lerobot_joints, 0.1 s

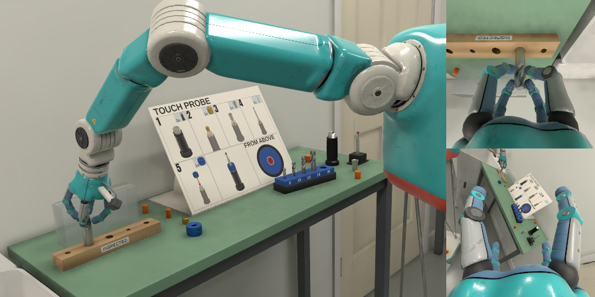R joints 16 38 20 117 -65 86 -122, 378 -258 310, 16 97 -17, 97 -19 -14, 126, tips 0 -73 123, 72 0 123, 0 72 123, -72 0 123. L joints 18 110 -67 82 127 -23 -48, 306 774 93, 38 23 -90, -91 29 -31, 23, tips 0 17 123, 19 0 123, 0 -20 123, -19 0 123. Torso joints 514. Base. Camera -744 698 493, 94 -21 -26, -23 -97 -6
{"right_j1.pos": 16.1, "right_j2.pos": 37.5, "right_j3.pos": 19.8, "right_j4.pos": 116.7, "right_j5.pos": -65.0, "right_j6.pos": 85.6, "right_j7.pos": -122.1, "right_grip.pos": 100, "right_thumb_x.pos": 0.0, "right_thumb_y.pos": -72.6, "right_thumb_z.pos": 123.2, "right_index_x.pos": 72.4, "right_index_y.pos": 0.0, "right_index_z.pos": 123.3, "right_middle_x.pos": 0.0, "right_middle_y.pos": 72.4, "right_middle_z.pos": 123.3, "right_ring_x.pos": -72.4, "right_ring_y.pos": 0.0, "right_ring_z.pos": 123.3, "left_j1.pos": 18.2, "left_j2.pos": 110.3, "left_j3.pos": -67.0, "left_j4.pos": 81.6, "left_j5.pos": 127.2, "left_j6.pos": -23.4, "left_j7.pos": -47.8, "left_grip.pos": 19, "left_thumb_x.pos": 0.0, "left_thumb_y.pos": 17.0, "left_thumb_z.pos": 123.2, "left_index_x.pos": 18.8, "left_index_y.pos": 0.0, "left_index_z.pos": 123.2, "left_middle_x.pos": 0.0, "left_middle_y.pos": -19.8, "left_middle_z.pos": 123.1, "left_ring_x.pos": -18.8, "left_ring_y.pos": 0.0, "left_ring_z.pos": 123.3, "t1.pos": 513.7, "forward.pos": 0.0, "left.pos": 0.0, "turn_left.pos": 0.0}

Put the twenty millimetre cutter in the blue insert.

{"right_j1.pos": 16.1, "right_j2.pos": 37.5, "right_j3.pos": 19.8, "right_j4.pos": 116.7, "right_j5.pos": -65.0, "right_j6.pos": 85.6, "right_j7.pos": -122.1, "right_grip.pos": 100, "right_thumb_x.pos": 0.0, "right_thumb_y.pos": -72.5, "right_thumb_z.pos": 123.2, "right_index_x.pos": 72.3, "right_index_y.pos": 0.0, "right_index_z.pos": 123.3, "right_middle_x.pos": 0.0, "right_middle_y.pos": 72.3, "right_middle_z.pos": 123.3, "right_ring_x.pos": -72.3, "right_ring_y.pos": 0.0, "right_ring_z.pos": 123.3, "left_j1.pos": 18.2, "left_j2.pos": 110.4, "left_j3.pos": -67.0, "left_j4.pos": 81.7, "left_j5.pos": 127.2, "left_j6.pos": -23.3, "left_j7.pos": -47.8, "left_grip.pos": 11, "left_thumb_x.pos": 0.0, "left_thumb_y.pos": 11.2, "left_thumb_z.pos": 123.2, "left_index_x.pos": 13.1, "left_index_y.pos": 0.0, "left_index_z.pos": 123.2, "left_middle_x.pos": 0.0, "left_middle_y.pos": -16.9, "left_middle_z.pos": 122.7, "left_ring_x.pos": -13.2, "left_ring_y.pos": 0.0, "left_ring_z.pos": 123.3, "t1.pos": 513.7, "forward.pos": 0.0, "left.pos": 0.1, "turn_left.pos": 0.0}
